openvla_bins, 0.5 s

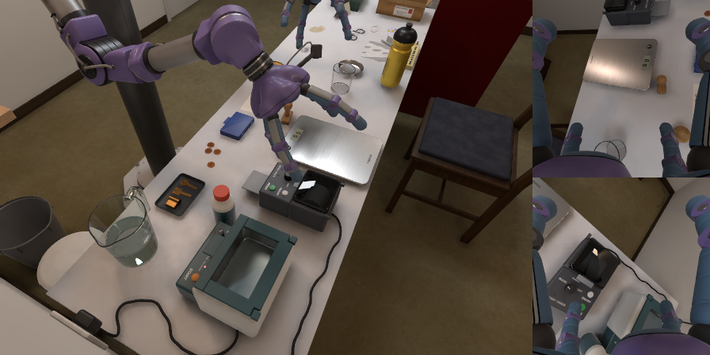R 107 -82 698, 63 70 34, -45 69 -57, 195, tips 0 -110 178, 110 0 179, 0 110 179, -113 0 177. L 152 -441 952, 2 100 -3, -92 0 -40, 195, tips 0 110 179, 110 0 179, 0 -110 179, -110 0 179. Camera 1473, 1 -64 -77

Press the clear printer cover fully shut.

109 112 127 128 128 128 255 128 128 128 128 128 128 128 128 128 128 128 128 128 128 128 128 128 128 255 128 128 128 128 128 128 128 128 128 128 128 128
